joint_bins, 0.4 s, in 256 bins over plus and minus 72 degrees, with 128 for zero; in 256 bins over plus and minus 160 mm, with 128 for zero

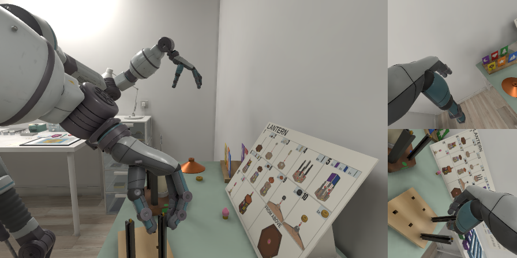R joints 107 66 -122 122 21 -59 55, 624 -356 122, 17 -44 -88, 93 36 0, 17, tips 22 39 153, 33 76 154, 9 77 155. L joints 55 57 -8 103 56 -91 15, 701 502 399, 0 0 -100, -100 0 0, 119, tips 21 14 152, 30 -130 154, 6 -130 154. Torso joints 522. Base. Camera 657 -726 371, 7 98 -18, 100 -7 2

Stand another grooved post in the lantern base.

128 128 128 128 128 128 128 16 128 132 128 128 126 128 128 123 128 128 128 128 128 128 128 128 255 128 128 128 128 128 128 128 128 128 128 128 128 128
